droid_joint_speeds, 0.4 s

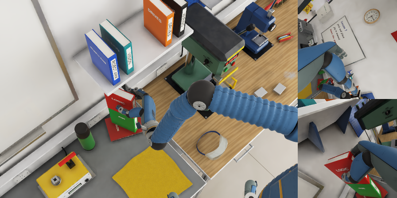R joints 99 15 10 85 55 72 55, 796 -591 363, 83 -38 -41, -41 -91 2, 62, tips 26 31 198, 37 118 200, 6 119 199, -22 120 194. L joints 154 57 76 134 73 36 -14, 477 10 1104, 19 -98 -3, -97 -19 18, 154, tips 26 17 196, 37 -167 199, 7 -168 200, -22 -169 194. Torso joints 606. Camera 611 183 1942, 3 -45 -89, -100 -7 -1

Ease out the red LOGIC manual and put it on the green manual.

[0.07, -0.01, 0.00, 0.28, -0.03, 0.14, 0.17, 0.53, 0.000, -0.012, 0.000, 0.000, 0.012, 0.000, 0.002, 0.013, 0.000, 0.000, 0.014, 0.000, 0.00, 0.00, 0.00, 0.00, 0.00, 0.00, 0.00, 0.00, 0.000, 0.000, 0.000, 0.000, 0.000, 0.000, 0.000, 0.000, 0.000, 0.000, 0.000, 0.000, 0.000]
